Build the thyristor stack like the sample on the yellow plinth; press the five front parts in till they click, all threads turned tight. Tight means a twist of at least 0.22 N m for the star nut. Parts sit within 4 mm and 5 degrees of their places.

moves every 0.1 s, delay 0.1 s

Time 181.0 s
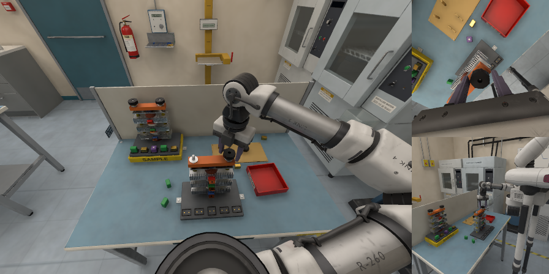C543 R518600334499600498588500453050e584557274

R500500500501443501500e500499498
R500500500500442501500e500501500
R500500500500442500500e500498499
R500500500501443500500e500502501
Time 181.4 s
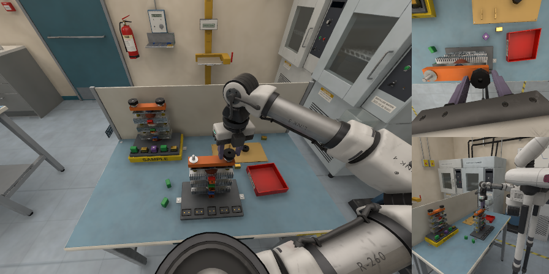C543 R518600334499600498594502535050e584557274

R500500500501443500500e500500500
R500500500501443500500e500499499
R500500500500443500500e500499500
R500500500500443500500e500501501
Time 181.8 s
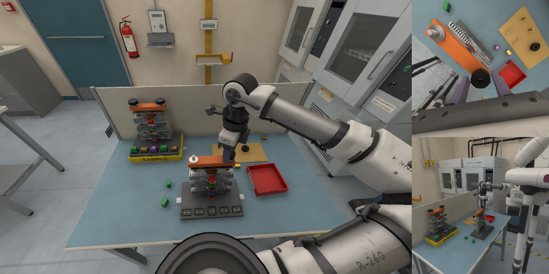C543 R518600334499600499536501593050e584557274

R500500500500443501500e500502501
R500500500500443501500e500497498
R500500500501443500500e500501500
R500500500501443500500e500500500
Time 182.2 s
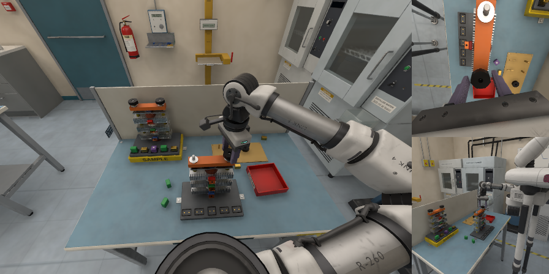C543 R518600334499600498455501589050e584557274

R500500500500442500500e500504503
R500500500500442500500e500499500
R500500500500444500500e500501501
R501500500501453500500
